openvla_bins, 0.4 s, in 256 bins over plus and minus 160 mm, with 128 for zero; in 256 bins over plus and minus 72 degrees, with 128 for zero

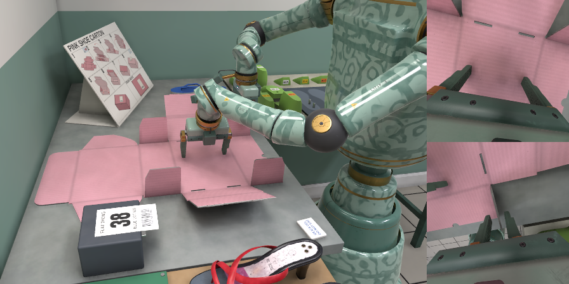R 96 -74 1143, -2 88 47, -23 -46 86, 29. L -27 27 1041, -10 66 74, 98 -7 20, 109. Base. Camera 534, 3 -88 -47

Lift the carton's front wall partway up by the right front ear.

127 129 127 128 128 128 0 128 129 129 128 127 128 255 128 128 128
